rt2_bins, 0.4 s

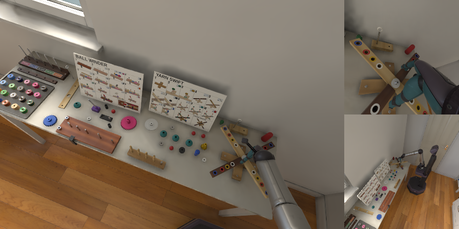R 579 60 124, -6 11 -99, 87 -49 -10, 96, tips 16 -12 123, 23 104 125, 6 105 126, -10 40 66, -21 39 60. Base. Camera 120 439 1058, 50 9 -86, 33 -94 10

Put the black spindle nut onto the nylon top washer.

0 125 144 138 127 128 138 63 128 143 129 129 117 128 128 114 128 128 128 128 128 128 128 128 128 128
